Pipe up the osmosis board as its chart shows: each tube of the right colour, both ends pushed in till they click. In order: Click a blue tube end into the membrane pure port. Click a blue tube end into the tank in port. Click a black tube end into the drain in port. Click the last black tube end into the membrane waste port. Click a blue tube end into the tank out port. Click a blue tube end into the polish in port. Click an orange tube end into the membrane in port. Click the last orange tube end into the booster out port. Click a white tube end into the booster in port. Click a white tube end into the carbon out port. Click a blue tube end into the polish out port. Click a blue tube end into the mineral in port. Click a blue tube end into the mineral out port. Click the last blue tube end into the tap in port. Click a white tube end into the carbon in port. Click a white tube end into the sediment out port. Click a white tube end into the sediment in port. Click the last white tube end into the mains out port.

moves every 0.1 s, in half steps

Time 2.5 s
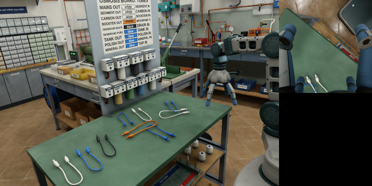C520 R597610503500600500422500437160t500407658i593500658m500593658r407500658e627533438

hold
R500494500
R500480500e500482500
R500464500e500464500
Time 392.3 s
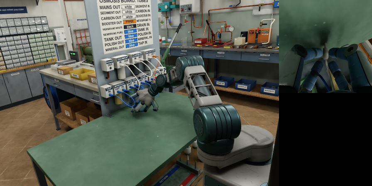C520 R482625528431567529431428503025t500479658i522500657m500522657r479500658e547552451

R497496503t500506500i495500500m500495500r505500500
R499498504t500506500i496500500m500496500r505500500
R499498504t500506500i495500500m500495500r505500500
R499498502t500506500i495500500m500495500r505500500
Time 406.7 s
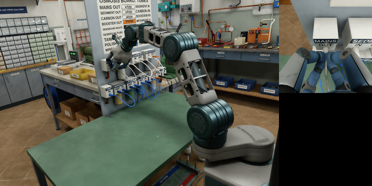C520 R461560524449569552584551515005t500488656i510500655m500513659r489500659e533528432

R500502500t500493501i508500501m500502497r498500498
R506498494t500486501i518500502m500515498r483500499
R514492486t500482501i520500502m500519499r482500499
R526476475t500486500m500518499r481500499
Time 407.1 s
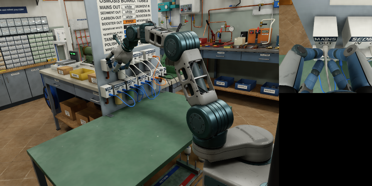C520 R462560522448568552584552516028t500476657i524500657m500523658r478500658e535526429

R533464467498502499500t500492500i508500500m500509499r490500499
R543470462
R556486456497504497500
R577500447498504493500
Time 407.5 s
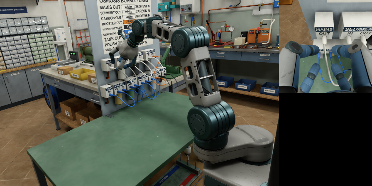C520 R471555514450569553585551514045t500468657i532500657m500532657r468500657e541522420

R591508441498502489500
R602518441497500486500
R604528446495500485500
R603538450495500485500
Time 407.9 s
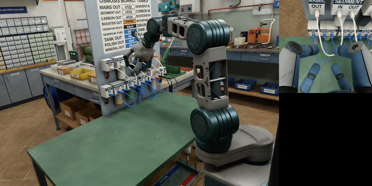C520 R492558502456573552589545513045t500468657i532500657m500532657r468500657e550518404

R603546456493500483500
R600556464492500482500
R597564471487500483500e513500475
R595574479484500486500e511502493
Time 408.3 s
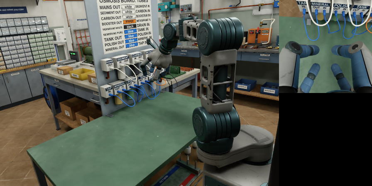C520 R513569494464580548593535511045t500468657i532500657m500532657r468500657e554518394

R591580484481498487500
R581588493479496488500
R571588498477496492500
R560572494481498495500
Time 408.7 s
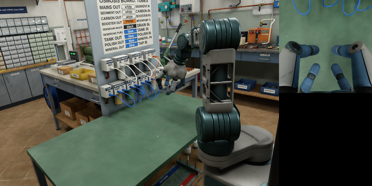C520 R530587491469588535595530509045t500468657i532500657m500532657r468500657e554518399

R546552491485500499500
R526528492
hold
hold
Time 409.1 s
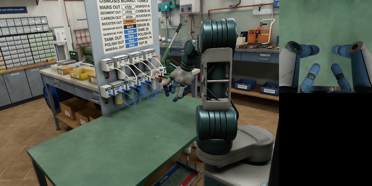C520 R537595490469590530595530507045t500468657i532500657m500532657r468500657e555518402

hold
hold
hold
hold
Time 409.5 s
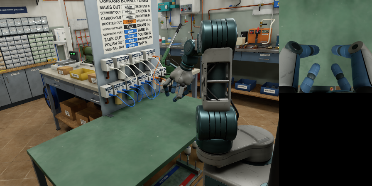C520 R536595490469590530595530507045t500468657i532500657m500532657r468500657e555518402

hold
hold
hold
hold
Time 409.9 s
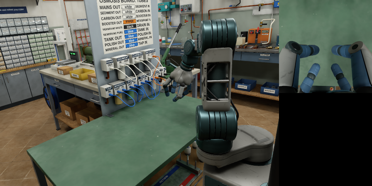C520 R536594490469590530595530507045t500468657i532500657m500532657r468500657e555518402

done
